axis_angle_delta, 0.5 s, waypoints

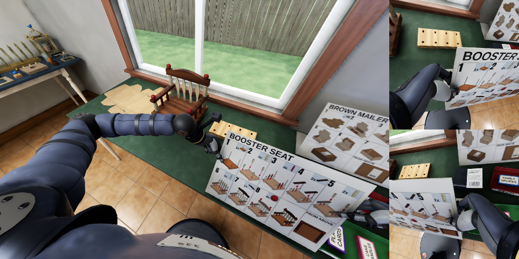R 307 -405 199, -11 75 -65, 82 -31 -49, 0, tips 15 39 124, 24 53 125, 7 53 125, -10 42 56, -22 41 51. L 401 -22 199, -44 -62 -65, -87 12 48, 0, tips 15 -40 124, 24 -54 125, 6 -54 125, -10 -43 56, -22 -42 51. Base. Head 14 49. Camera 126 19 676, 63 16 -76, 25 -97 0

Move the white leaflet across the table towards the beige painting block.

right position: 2.1 1.9 5.5; thumb: 0.1 1.0 -0.3; index: -0.1 -0.3 -0.1; middle: 0.0 -0.6 -0.2; ring: 0.0 0.0 0.0; little: 0.1 -0.1 0.1
left position: 2.2 2.0 5.4; gripper: 0.0; thumb: 0.1 -1.0 -0.4; index: -0.1 0.5 -0.2; middle: 0.0 0.6 -0.3; ring: 0.0 0.0 0.0; little: 0.0 0.0 0.0
base: 0.0 0.0 0.0
head: 0.1 0.0
